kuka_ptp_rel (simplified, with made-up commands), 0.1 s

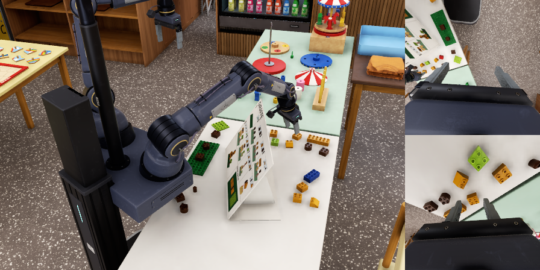R joints 5 68 -6 53 -24 42 22, 699 -284 70, 28 -8 -96, 28 96 0, 51. L joints -20 13 4 82 -19 94 24, 415 162 457, 0 0 -100, 0 100 0, 110. Torso joints 550. Base. Camera -621 -1061 1118, 57 58 -58, 69 -72 -5

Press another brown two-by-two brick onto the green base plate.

R: PTP_REL {A1 3.14, A2 -0.61, A3 1.77, A4 -0.44, A5 -0.08, A6 -1.06, A7 -5.55}
